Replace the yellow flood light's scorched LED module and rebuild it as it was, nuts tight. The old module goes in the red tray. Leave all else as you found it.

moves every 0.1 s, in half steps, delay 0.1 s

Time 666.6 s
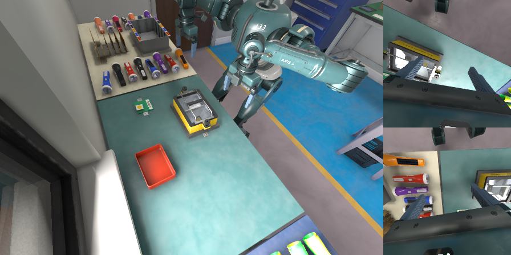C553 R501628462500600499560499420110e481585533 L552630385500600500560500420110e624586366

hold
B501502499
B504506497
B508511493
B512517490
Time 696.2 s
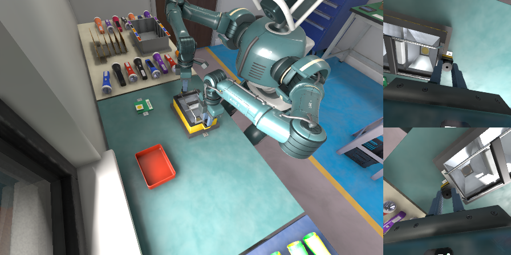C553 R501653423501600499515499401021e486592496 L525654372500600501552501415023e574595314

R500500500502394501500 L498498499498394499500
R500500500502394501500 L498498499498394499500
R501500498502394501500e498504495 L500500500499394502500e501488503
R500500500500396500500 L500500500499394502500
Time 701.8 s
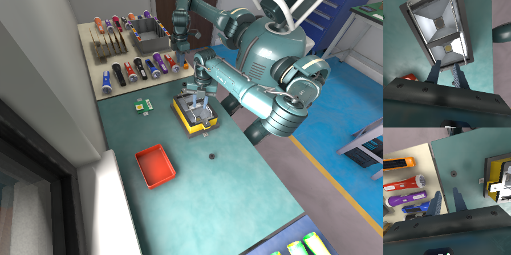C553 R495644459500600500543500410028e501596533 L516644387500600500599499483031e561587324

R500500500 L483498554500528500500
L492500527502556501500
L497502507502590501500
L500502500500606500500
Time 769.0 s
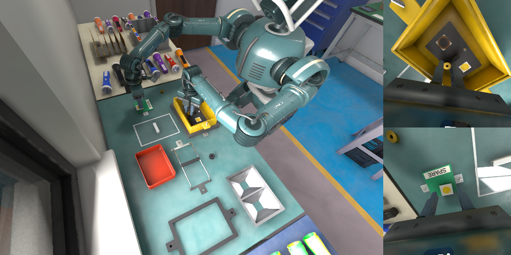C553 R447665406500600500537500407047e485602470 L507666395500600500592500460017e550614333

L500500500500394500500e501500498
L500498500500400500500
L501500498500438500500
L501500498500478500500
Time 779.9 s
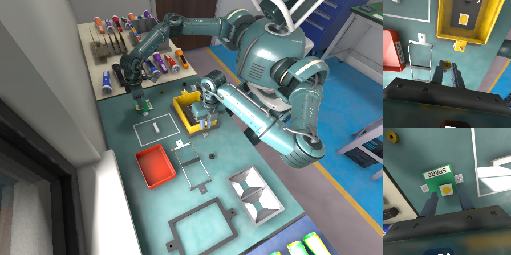C553 R447665406500600500537500407047e485602470 L523647357500600501594500535018e580605310

L541504404
L540520408
L536538415
L527564435
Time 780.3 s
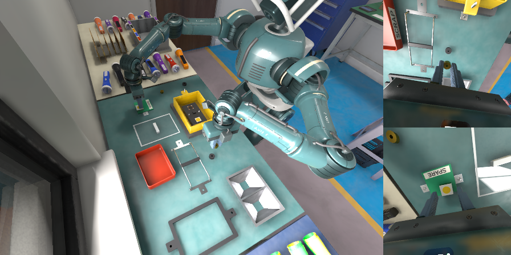C553 R447665406500600500537500407047e485602470 L531648337500600500594500535018e598607304

L518584458
L509586477
L504574491
L501554498
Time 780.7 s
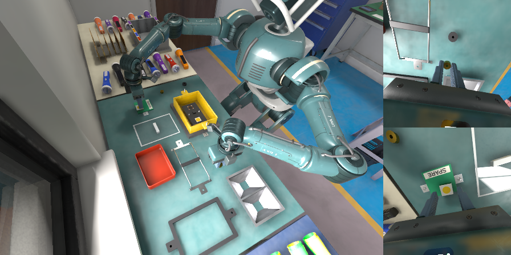C553 R447665406500600500537500407047e485602470 L535664326501600500593499535018e607612303

L499532502
L499514502
hold
L500500500
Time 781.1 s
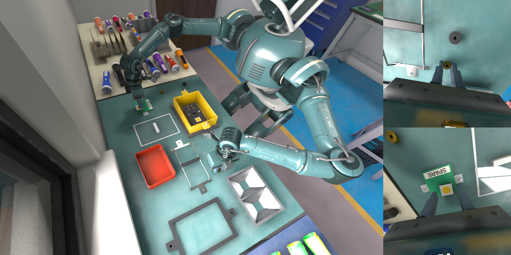C553 R447665406500600500537500407047e485602470 L535672326500600500593500535018e607615304

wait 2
L500498500
L500498500500500500512
hold
L500498500
hold
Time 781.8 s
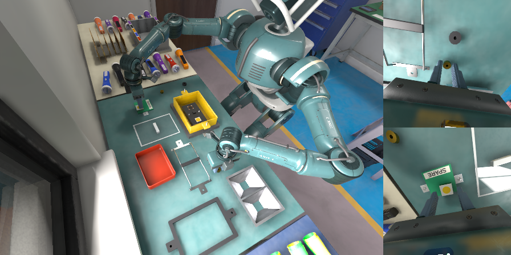C553 R447665406500600500537500407047e485602470 L535672326500600500593500535027e607615304

L500496500
L500478500
L499456502
L497430505500502500500
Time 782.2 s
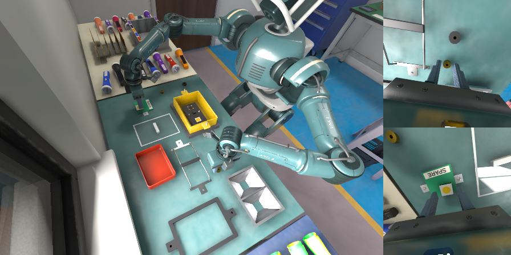C553 R447665406500600500537500407047e485602470 L535670326500600500593500535030e607614304

L495412515500506500497
L486420542500516500500
L477442571500528500500e443478504
L471468588498534499500e430482511
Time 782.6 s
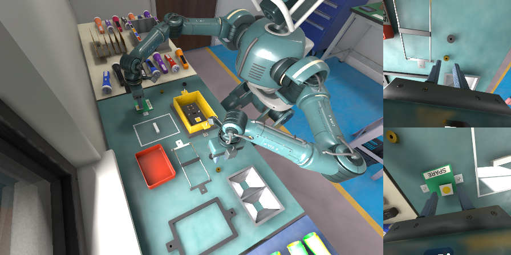C553 R447665406500600500537500407047e485602470 L534654331500600500595500530030e603610304

L470486594500538500500
L469496596501538498500
L469500596500538500500
L468502595500538500500
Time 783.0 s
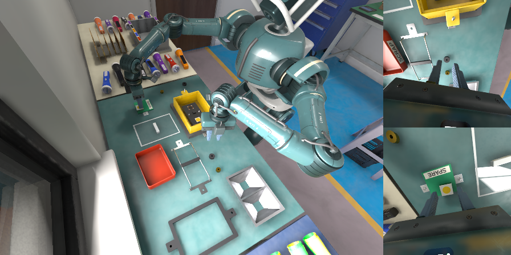C553 R447665406500600500537500407047e485602470 L528649350501600499600499503027e587608307

L469502596502538501500
L469500596502536501500e422494542
L469500596502536501500e423488550
L469502596500538500500e421496558
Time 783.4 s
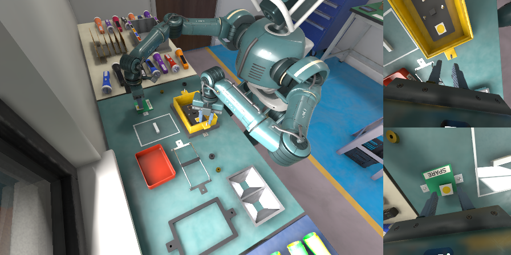C553 R447665406500600500537500407047e485602470 L521649371500600500597500475027e569608315

L470508594500538500500e425500564
L471524588500534500500
L474542576500530500500
L485548546502520501500
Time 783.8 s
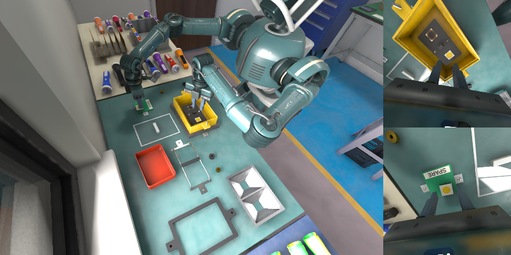C553 R447665406500600500537500407047e485602470 L515652391501600499586499450027e553607328

L495546515502512501500
L500530500502528501500
L501510498500554500500
L500500500500566500500
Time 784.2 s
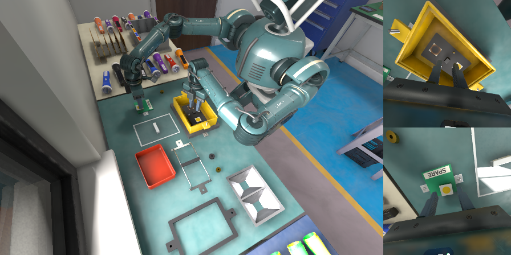C553 R447665406500600500537500407047e485602470 L513661397500600500577500436027e550612332

L500500500500564500500
L500500500500540500500
hold
hold
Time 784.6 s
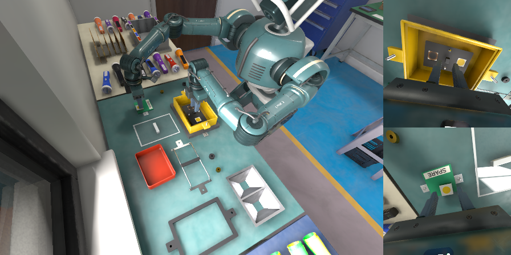C553 R447665406500600500537500407047e485602470 L513661398500600500544500410027e550612332

hold
L500500500500500500500
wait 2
L501518498
L501534498
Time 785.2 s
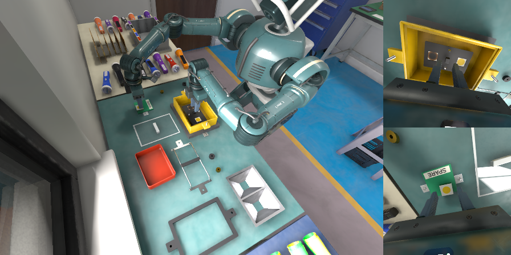C553 R447665406500600500537500407047e485602470 L513661397500600500543500410027e550612332

L501536498
L500528500
L500518500
hold
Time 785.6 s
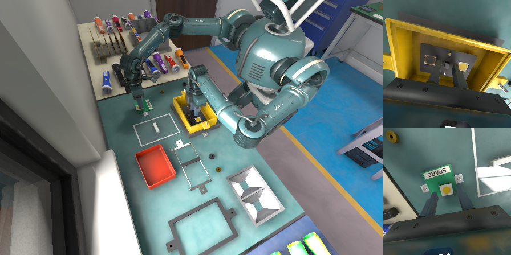C553 R447665406500600500537500407047e485602470 L513668397500600500543500410027e550616332

hold
L500498500500500500473
hold
hold
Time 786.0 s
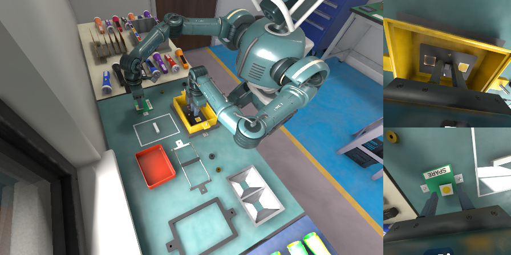C553 R447665406500600500537500407047e485602470 L513668397500600500543500410018e550617332

hold
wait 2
L500498500
L500480500
L500458500
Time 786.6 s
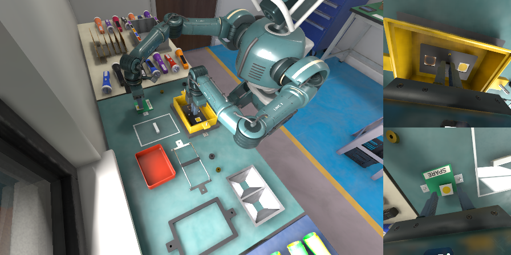C553 R447665406500600500537500407047e485602470 L513668397500600500543500410010e550616332

L503432499e499460497
L508418493e501452494
L527428466e525462470
L549452439e549480448
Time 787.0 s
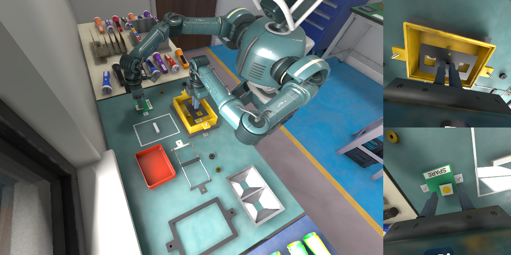C553 R447665406500600500537500407047e485602470 L514655397500600500543500410010e550609331

L561474423e569490435
L565492420
L564498418
L566500418
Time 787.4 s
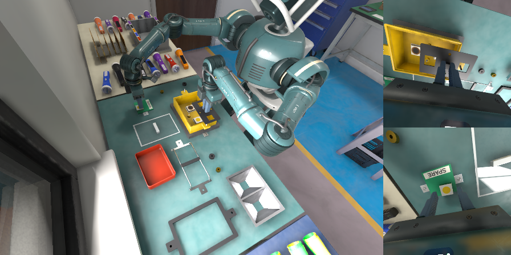C553 R447665406500600500537500407047e485603470 L526648382499600500543500410010e564607318

L566502418
L566506418
L562518421501500498500
L559538428
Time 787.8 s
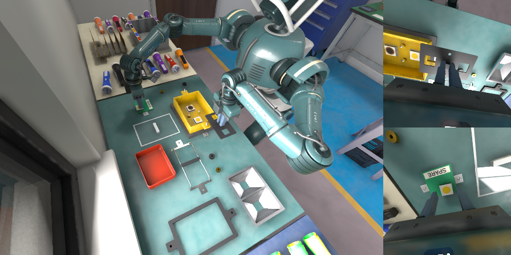C553 R447665406500600500537500407047e485602470 L540649364500600500543500410010e587608307

L544564446
L529584463
L516586481e538520498
L505574494
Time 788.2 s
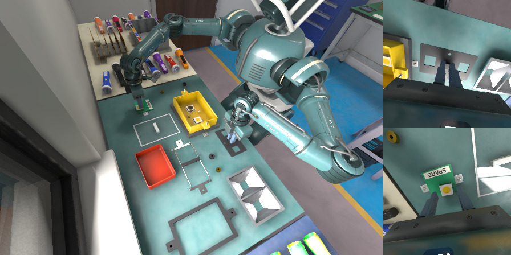C553 R447665406500600500537500407047e485602470 L549661352500600500543500410010e607614304

L500552500
L500532500
L500514500
L500504500
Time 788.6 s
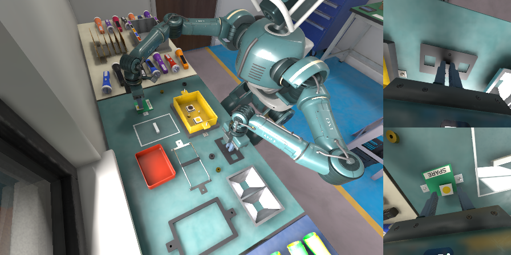C553 R447665406500600500537500407047e485602470 L550673351500600500543500410010e609617304

hold
hold
L500500500
L500498500500500500517
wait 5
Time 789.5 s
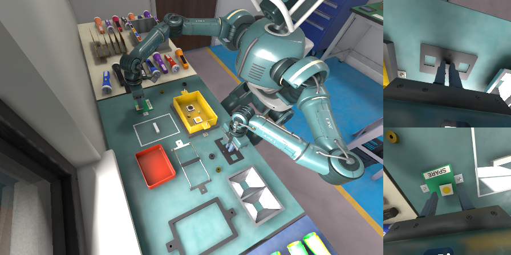C553 R447665406500600500537500407047e485602470 L550673351500600500543500410013e609617304

hold
hold
L500498500
L500480500
L499458502
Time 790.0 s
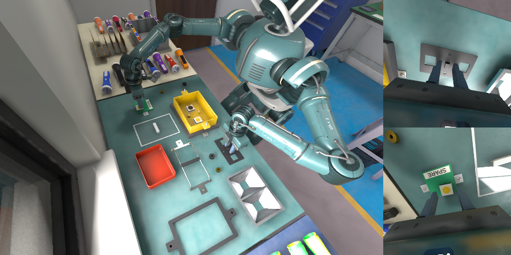C553 R447665406500600500537500407047e485602470 L550673351500600500543500410027e609617304

L496434503
L494418508
L480418528
L463430549500500500519
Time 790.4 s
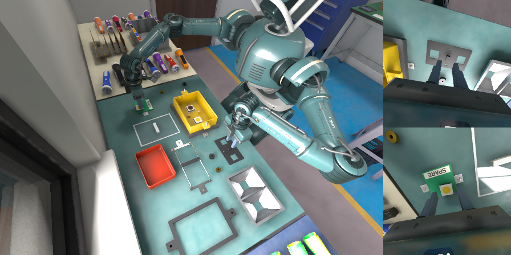C553 R447665406500600500537500407047e485602470 L550660352500600500543500410027e607613303

L447456568e391478519
L440480578
L439494582
L438500583
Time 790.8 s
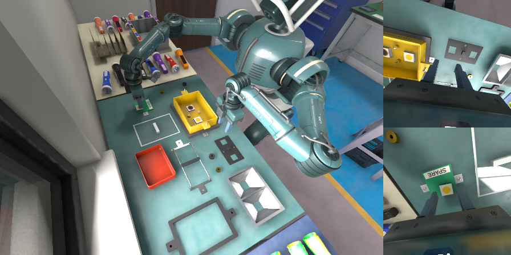C553 R447665406500600500537500407047e485602470 L539650365500600500543500410045e586608307

L438500583500500500500
L438500583
L438502583
L439502582
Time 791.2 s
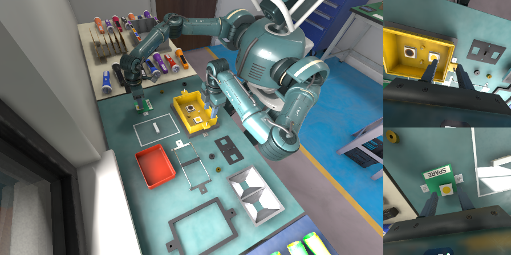C553 R447665406500600500537500407047e485602470 L526650383501600499543499410046e563608319

L439506582e433490570
L440516578
L452538563
L466560544
